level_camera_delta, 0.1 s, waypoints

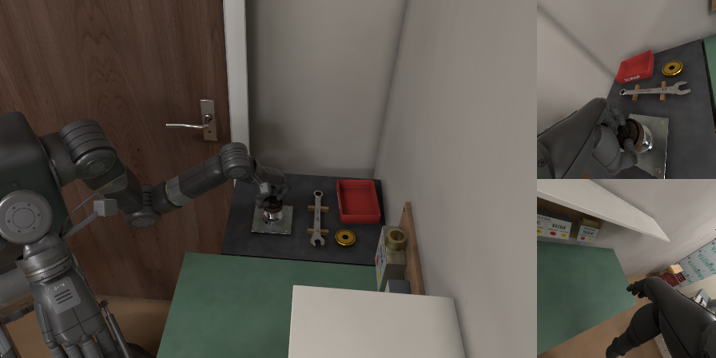R -253 681 380, 0 100 0, 57 0 -82, 96, tips 15 -12 123, 21 106 124, 4 106 125, -13 107 122, -28 104 102. L 13 987 977, -1 100 0, -82 -1 -58, 14, tips 17 -26 107, 17 -67 107, 6 -44 65, -10 -41 58, -21 -40 53. Base. Camera 1059, 0 68 74, 100 0 0

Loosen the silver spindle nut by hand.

R500500500500500500500 L502500501499581499501t500501500i500498500m500501507r500500505l500500504 B500500500
